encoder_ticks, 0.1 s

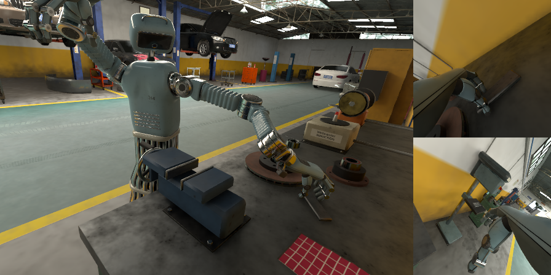R joints 130 29 -66 67 -106 94 -115, 572 109 1315, 0 0 -100, 100 0 0, 108, tips 16 23 126, 25 155 127, 7 155 127, -11 156 122, -28 156 103. L joints 4 81 -5 70 34 -87 94, 294 773 878, -11 0 -99, 31 -95 -4, 46, tips 16 -58 127, 25 -120 127, 7 -120 127, -11 -121 122, -28 -123 106. Torso joints 363. Camera 1003 605 1295, -89 -28 -35, -32 94 7
3532,2375,1292,2805,846,3123,734,108,16,23,126,25,155,127,7,155,127,-11,156,122,-28,156,103,2095,2973,1987,2846,2436,1054,3115,46,16,-58,127,25,-120,127,7,-120,127,-11,-121,122,-28,-123,106,363

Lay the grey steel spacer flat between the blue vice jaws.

3533,2375,1292,2805,846,3122,734,108,16,23,126,25,155,127,7,155,127,-11,156,122,-28,156,103,2094,2971,1986,2846,2435,1055,3116,39,16,-63,127,25,-115,127,7,-116,127,-11,-116,122,-28,-119,106,363
